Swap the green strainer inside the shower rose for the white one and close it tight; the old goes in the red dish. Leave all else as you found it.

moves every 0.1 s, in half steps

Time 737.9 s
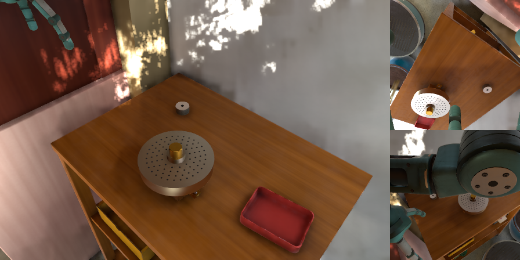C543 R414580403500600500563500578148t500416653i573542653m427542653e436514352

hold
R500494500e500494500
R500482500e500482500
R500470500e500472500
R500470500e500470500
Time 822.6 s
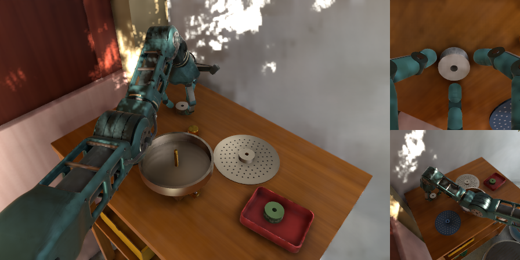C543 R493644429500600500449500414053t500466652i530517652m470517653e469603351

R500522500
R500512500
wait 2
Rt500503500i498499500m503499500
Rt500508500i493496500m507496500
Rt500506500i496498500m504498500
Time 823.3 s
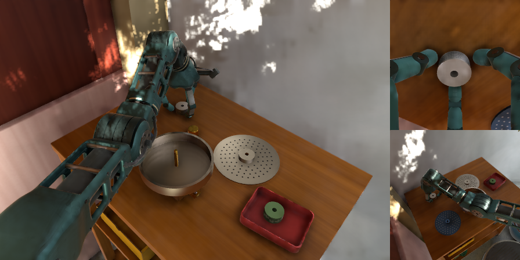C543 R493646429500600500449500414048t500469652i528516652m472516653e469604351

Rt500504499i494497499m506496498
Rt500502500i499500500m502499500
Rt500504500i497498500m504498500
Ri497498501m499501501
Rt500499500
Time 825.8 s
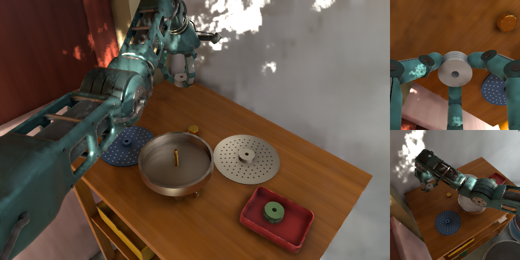C543 R493620429500600500449500414035t500474652i522513652m477513652e469578351

R500460500i490492496m511492495e500458500
R500458500i490492496m511492495e500458500
R499458498i490492496m511492495e500460500
R499458498i490492495m511492495e500458500
R500456500i490492495m511492495e500456500
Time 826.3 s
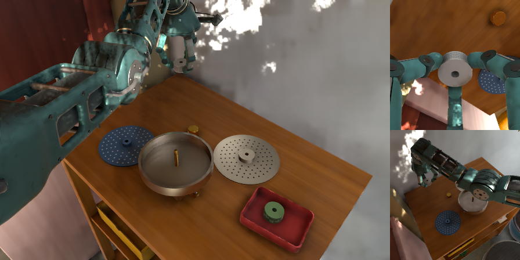C543 R493609429500600500449500414035t500474652i522513652m477513652e469567351

R500456500i490492495m511492495e501456502
R500458500i491492495m511492495e500456500
R500462500i491492495m511492495e502458499
R500470500i491492496m511492495e502464499
R500482500i491492496m511492495e502478499
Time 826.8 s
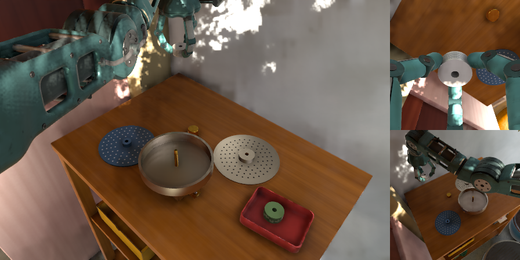C543 R493597429500600500449500414035t500474652i522513651m477513652e469555351

Ri491492496m511492495
Ri491491496m511492495
Ri491491496m511492495
Ri491491496m511492495
Ri491491495m511491495
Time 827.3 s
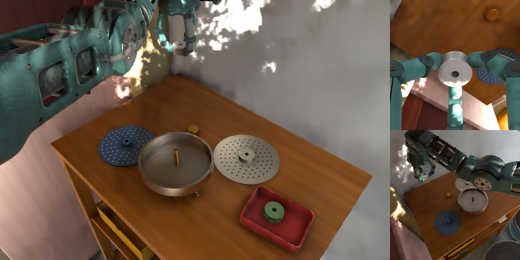C543 R493597429500600500449500414035t500474652i522513652m477513652e469555351

R500498497i491491495m511491495
R501504484500502500500i491491495m511491495
R500510467500504500500i491491496m510491495
R500514447500506500500i491491496m510491495
R500518427498508501500t500510496i490490495m511491494
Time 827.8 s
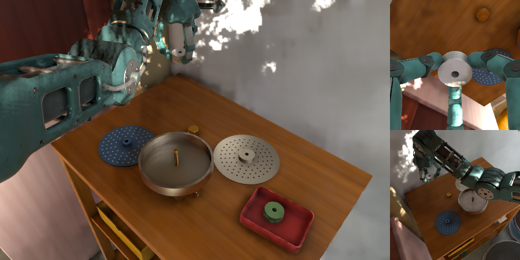C543 R493599420500600500446501416035t500474652i522513652m477513652e469565347

R499524413498508501500t500512496i488489494m513490494
R499526403498510501500t500513495i487488493m515489493
R500528400498510501500t500514495i486488492m515488492
R500528400498510501500i486488492m515488492
R500528400497512500500i486488492m515488492
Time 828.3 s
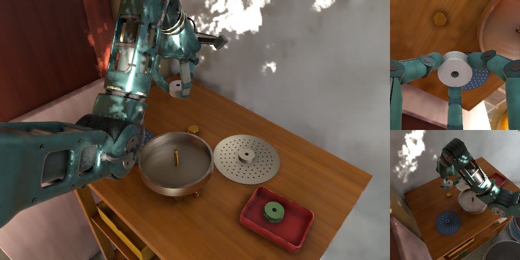C543 R493606394500600501438501422035t500475652i522513651m478513652e468589332

R500528400497512500500i486488492m515488492
R499528403498512501500i487488492m515488492
R501528404498512501500i487487492m515488492
R501528414497510500500i487487493m515488492
R500528430497508500500i487487493m515488492
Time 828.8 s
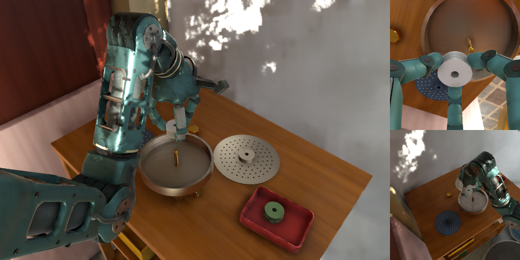C543 R493614368500600501430501429035t500475652i522513651m478513652e466604315

R501528454i487487493m515488492
R499526476t500510496i492491496m509491496
R500516490i492491496m509491496
Ri492491496m509491496
Ri492491496m510491495
Ri492491496m510491495
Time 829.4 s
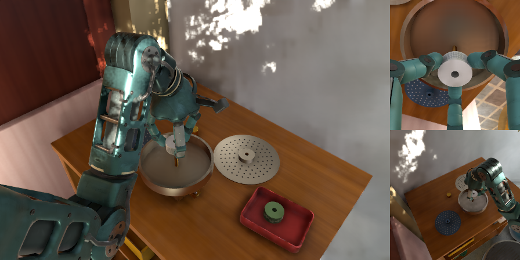C543 R492618363500600500429500429035t500475652i522513651m477513652e464608308

Ri492490496m510491495
R500502500i492490496m509491495
R501504502i492490496m509491496
R501508502i492490496m509491496
R500510500i492490496m509491496
R500510500i492490496m509491496
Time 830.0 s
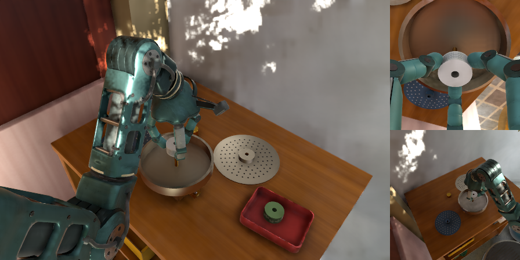C543 R493620363500600500429500429035t500475652i522513652m477513652e464608307

R500510500i492490496m509491496
R500510500i492490496m509491496
R500510500i492490496m509491496
R500512500i492490496m509491496
R500512500t500511496i491490495m510490495
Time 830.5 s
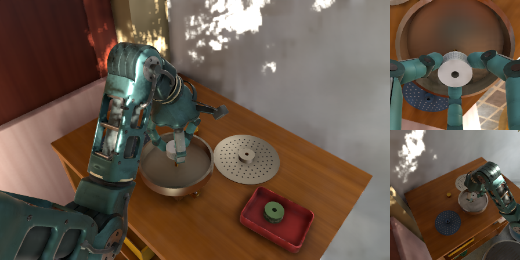C543 R492623364500600500429500429035t500475652i522513652m477513652e464609305

R500512500t500513495i489488494m512489494
R500514500t500514494i488487493m514488493
R500514500i487487493m515487492
R500512500i487487493m515487492
R502512499t500514494i487487493m515488492
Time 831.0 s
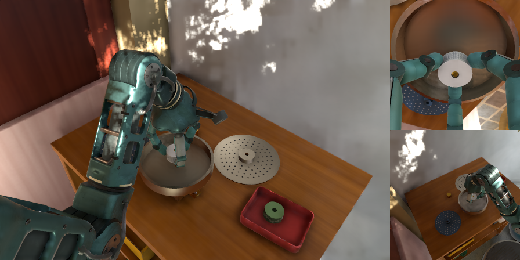C543 R492626364500600500429500429035t500475652i522513651m477513652e463610304

R502512499i487487493m514488493
R500512500i487487493m514488493
R500512500i487487493m514488493
R500512500i487487493m514488493
R500512500i487487493m514488493
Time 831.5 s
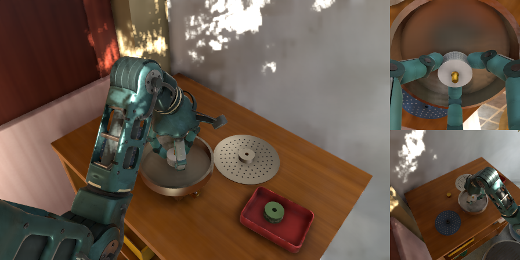C543 R492629363500600500429500429035t500475652i522513651m477513652e462611302

R500514500i487487493m514488493
R500514500i487487493m514488493
R502512499i487487493m514488493
R502512499i487486493m514488493
R500512500i488486493m514488493
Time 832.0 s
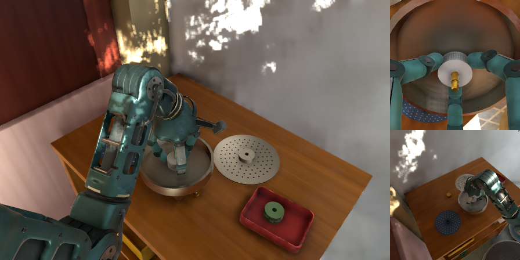C543 R493632363500600500429500429035t500475652i522513651m477513652e462612300

R500512500i488486493m514488493
R500512500i488486493m514488493
R500512500i488486493m514488493
Rt500513495i488486493m514488493
Ri488486493m514488493
Ri488486493m514488493
Ri488486493m514488493
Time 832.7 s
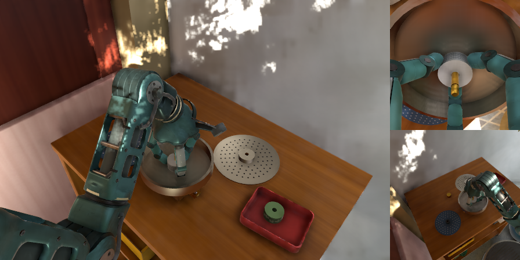C543 R492633363500600500429500429034t500475652i522513651m478513652e461612299

Rt500510496i490491495m510491495
R500504500498504501500t500503499i497496499m504497499
R500498500498506501500t500499500i501500500m499500500
R500496500500506500500t500499500i501501500
R500492500500506500500t500499500i501501500m499501500
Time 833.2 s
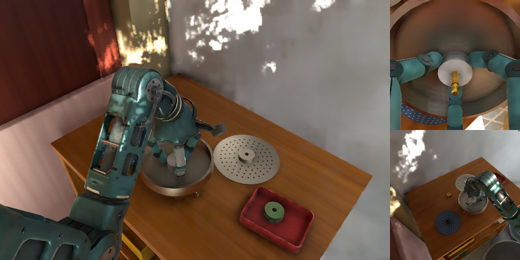C543 R492633363500600500427500432039t500473652i524514652m476514652e461612300

R500478500t500498500i502501500m498501500
R500462500500502500500t500497500i503502500m497502500
R498448501
R493440508t500497500
R474446522m499501500
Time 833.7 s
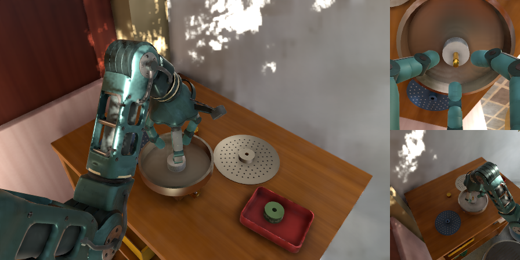C543 R491620365500600500426500433046t500469652i527515652m473516652e463609306

R453460538t500498500i501501501
R434478552500498500500
R424492562500496500500
R419500566
R419504566500498500500
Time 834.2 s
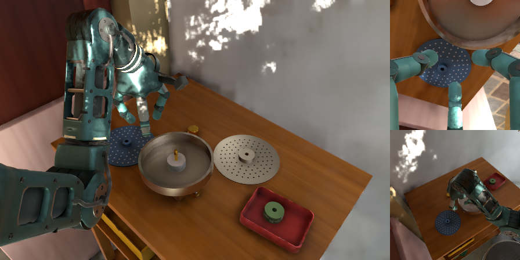C543 R472616380500600500427500432048t500468652i528516653m472516652e456603318

R423518561
R431534555500498500500
R448556541
R466568525
R484564512
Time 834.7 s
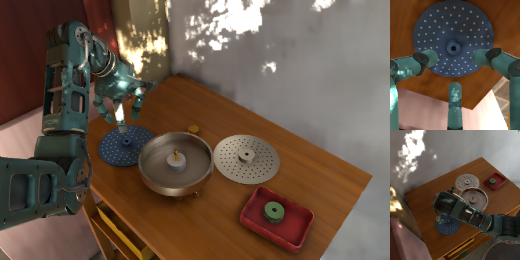C543 R458628391500600499428499431048t500468652i528516653m472516652e448601322

R495548504
R502526499
R502508499
hold
hold
R502518499t500504500i495497500m504498500
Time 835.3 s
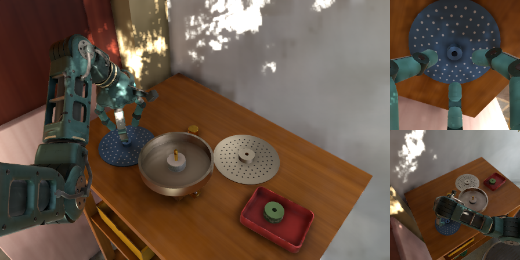C543 R457634392500600500428500431048t500468652i528516653m472516652e448602319

R502536499
R502542499t500504500m504498500
R502538499t500501500
R500532500t500504499i494496498m506496498
R500522500t500501500i499500500m501499500
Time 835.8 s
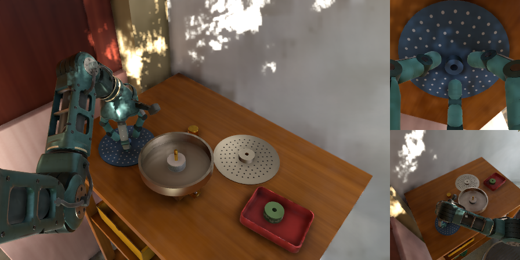C543 R457644392500600499428500431037t500472652i522513652m477513652e448604316

R500512500t500503499i496498498m504498498
Rt500507498i491495496m509495496
Rt500501500i499500500m501499500
Rt500504499i495497499m505497499
Rt500496502i507504503m493504503
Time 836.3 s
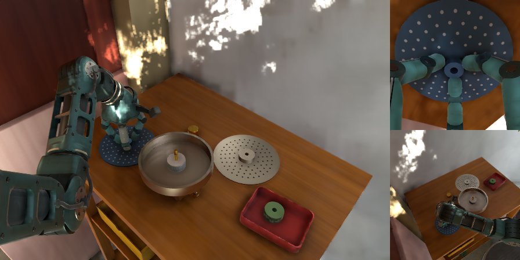C543 R457646392500600500428500431026t500477651i517510651m482510650e448605316

Rt500499501i502501502m498501502
Rt500505502i499499502m497502502
Rt500509501i497498501m499501501
R500500500t500505500i496497500
R500500500501498502500i498499499m502499499
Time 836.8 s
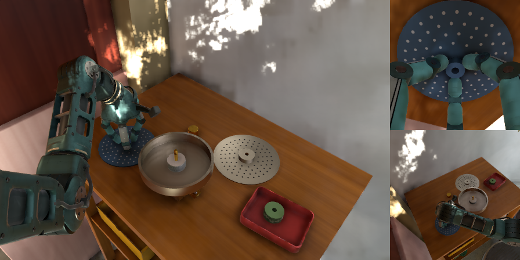C543 R458645392500600500428500431025t500482653i517510653m479512653e448605316

Rt500506497i491495495m510494496
R500500500500500500500t500513493i484490490m518490491
R500500500t500512494i486492492m514492493
R500496500t500510495m512493494
R500482500
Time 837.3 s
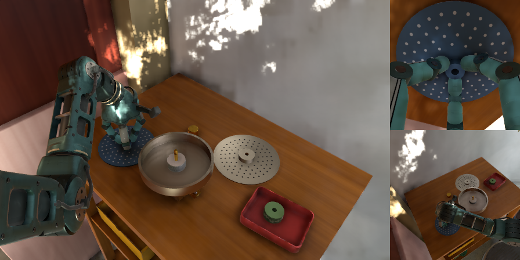C543 R457646392500600500428500431019t500483651i515509651m483510651e448605316

R500464500
R500442500
R502424499t500510495i486491492m513492493
R508412494t500512494i484490491m515491492
R518406487t500514493i482489489m517490490
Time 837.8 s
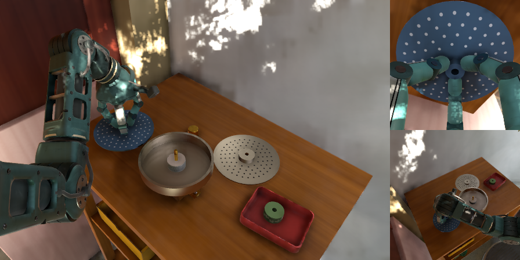C543 R458629391500600500428500431019t500483651i515508651m483510651e448602320

R536420471i482489489m518489490
R555440456i482489489m518489489
R571466444i482489489
R579486435500498500500
R582498433
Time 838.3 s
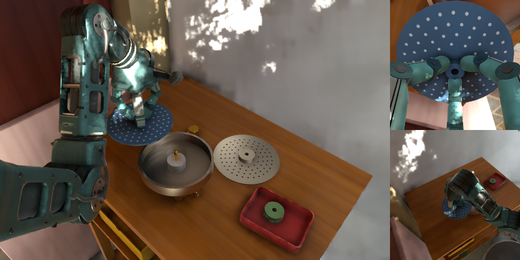C543 R471615380500600500428500430018t500483651i514508651m484509651e456603318

R579500435
R569504443
R559508453497498500500i482488489m517489490
R540514467i482488489m517489490
R524518482i482488489m517489490
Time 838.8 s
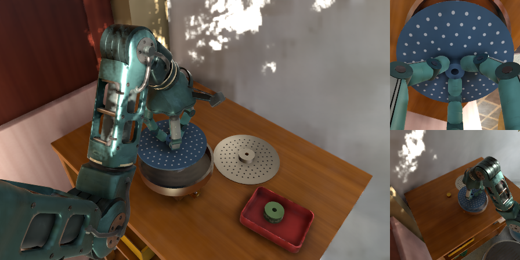C543 R491617364499600500429500429018t500483651i514508651m484509651e464607310

R510512493i482488489m517489489
R502504499i483488489m517489489
Ri483488489m517489489
Ri483488489m517489490
Ri483488489m517489490
R500500500502500499500i483487489m517489490
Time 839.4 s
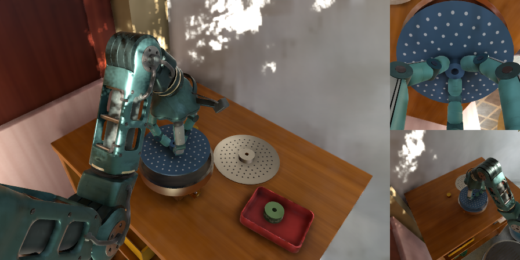C543 R492618363500600500429500429018t500483652i514508651m484509650e465608308

R503502500i483487489m517489490
R502506499i483487489m517489490
R500510500i483487489m517489490
R500510500i483487490m517489490
R500510500i483487490m517488490
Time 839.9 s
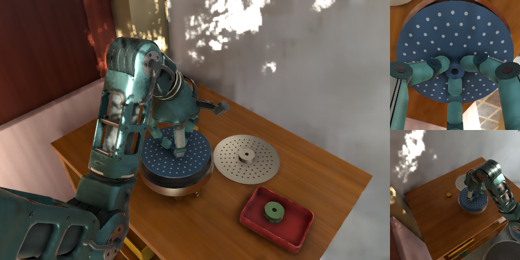C543 R493620363500600500429500429018t500483652i515508651m484509651e464609306

R500510500i483487489m517488490
R500508500i483487489m517488490
R500508500i483487489m517488490
R500510500i483486489m517488490
R500510500i483486489m517488490
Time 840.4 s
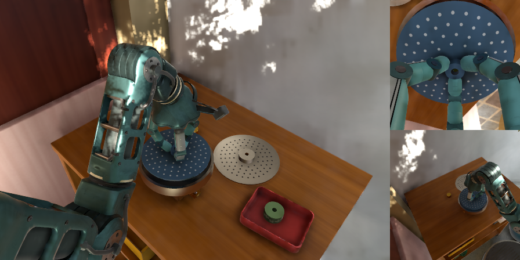C543 R493623364500600501429501429018t500483651i514508651m484509651e463609305

R500514500i483486489m517488490
R500520500i484486489m517488490
R501500502i484486490m517488490
Ri481489489
hold
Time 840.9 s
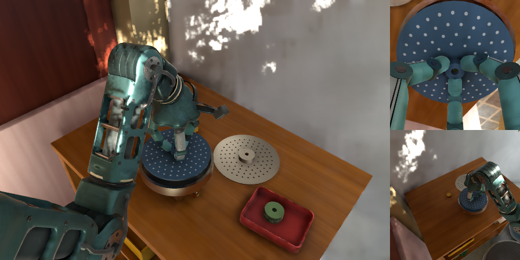C543 R493623364500600500429500429018t500484651i515508651m484509651e464609305

hold
hold
R500502500
R499502498
R498504497
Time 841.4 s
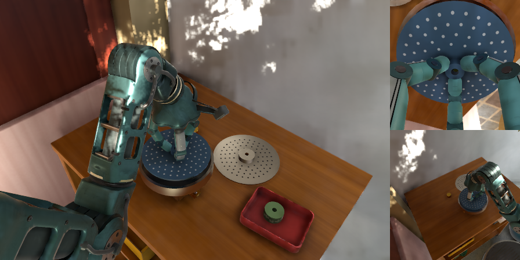C543 R493623364500600500429501429018t500483651i514508651m484509651e464609305

R496504495
R499504496
hold
R501500502
hold
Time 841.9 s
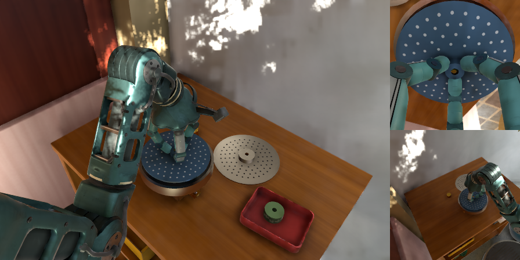C543 R493623363500600500429500429018t500483651i514508651m484509651e463610304

R500498503
hold
R498500501
R497502500
R499504498
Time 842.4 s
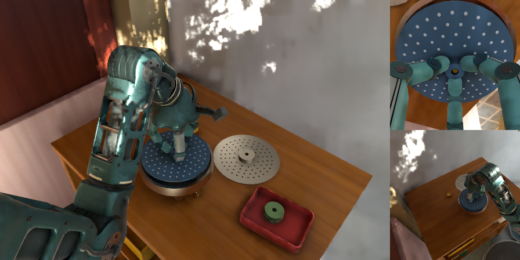C543 R492624363500600500429500429018t500483651i514508651m484509651e463610304

R502506499
R502508499
R500508500
R500508500
R500510500
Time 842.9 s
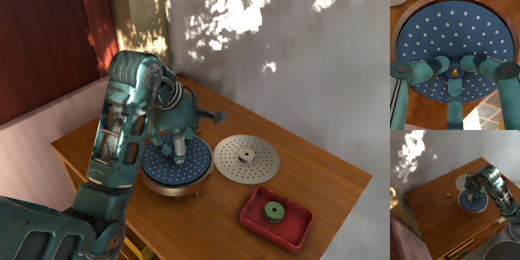C543 R493626363500600500429500429018t500483651i514508651m484509651e463610303

R500510500i480489488
R500508500
R499508498
R499508498
hold
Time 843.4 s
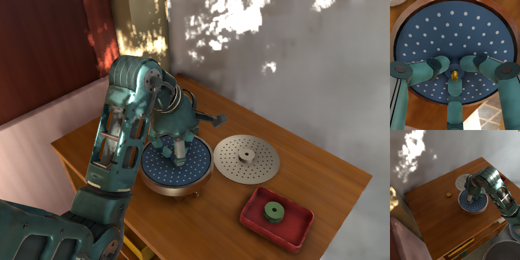C543 R493627363501600501429501429018t500483651i514508651m484509651e462611302

hold
R500506500498504501500t500509496i487492493m512493494
R500502500498506501500t500502499i497498499m503498499
R499500498498506501500t500499500i501500500m499500500
R499496498500506500500t500499500i501501500m499501500
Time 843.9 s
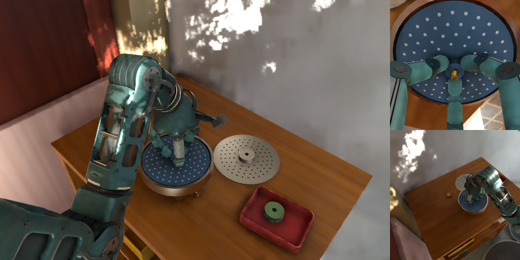C543 R493627363500600500427500432020t500482652i515509652m483510651e462611303

R500484500500504500500t500498500i501501500m499501500
R504470502500502500500t500498500i502501500m498501500
R515458506t500492500i507504500m494504500
R531458512500502500500t500487500i512507500m488507500
R555470523500506500500t500485500i514508500m487507501
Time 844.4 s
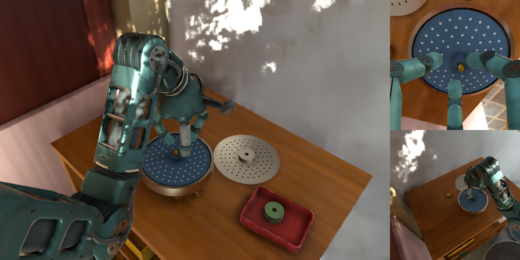C543 R497618365500600501425501434041t500471652i524514652m474515651e466607309

R574482532500512500500m491505501
R586492535500514500500m496502501
R590498537500514500500
R589502538500512500500
R589508538502512499500
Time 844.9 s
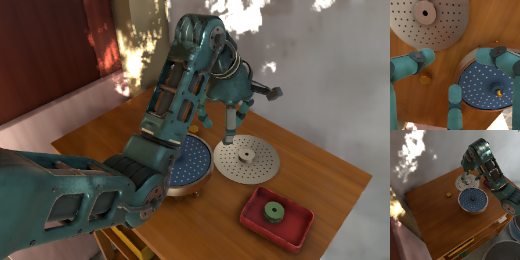C543 R519617374499600500418499443057t500464652i532518652m468518653e478598318

R581524534502512499500
R569542528502512499500
R548558521
R528566514
R512560506
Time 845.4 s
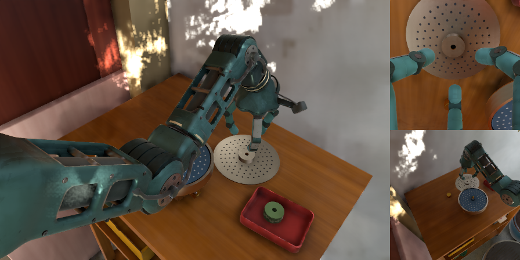C543 R535631381499600500414499449057t500464652i532518652m468518653e485592321

R503546500
R500524500
hold
hold
hold
R500518500m502499499
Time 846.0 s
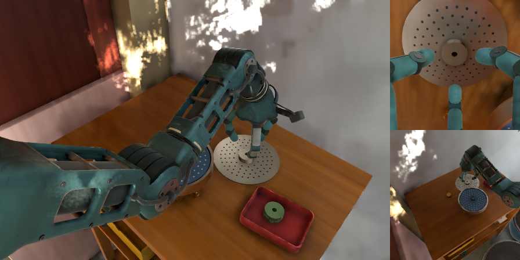C543 R536635381500600500414500449057t500464652i532518652m468518653e484594319

R500536500t500505499i494496499m507496498
R502542499t500501500i499499500m502499500
R502538499t500503499i495497499m505497499
R500530500t500510498i488493496m512493496
R500522500499500498500t500501500i498499500m502499500
